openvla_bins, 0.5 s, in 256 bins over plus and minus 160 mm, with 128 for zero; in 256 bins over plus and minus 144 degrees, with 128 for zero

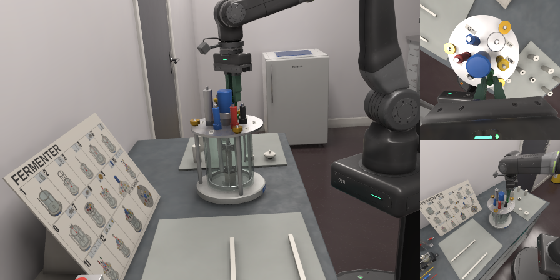R 68 -121 1091, 8 94 32, -60 -21 77, 14. Base. Camera 512, -8 -94 -32

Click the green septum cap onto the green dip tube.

129 131 129 128 128 128 0 128 128 128
